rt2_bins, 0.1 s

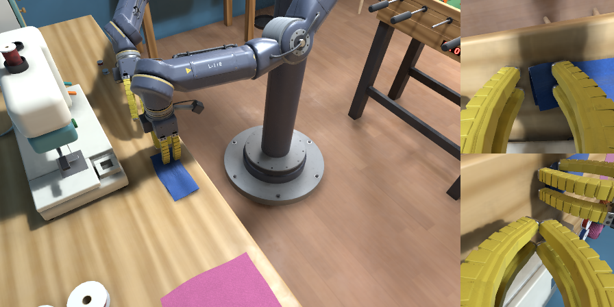R 705 -6 819, 42 66 -63, 33 53 78, 0. L 714 99 770, -2 -6 -100, 34 94 -6, 35. Camera 1055 632 1445, -49 -45 -75, -67 74 0

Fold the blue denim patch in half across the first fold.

0 128 128 128 128 128 128 255 126 129 128 128 129 107 177
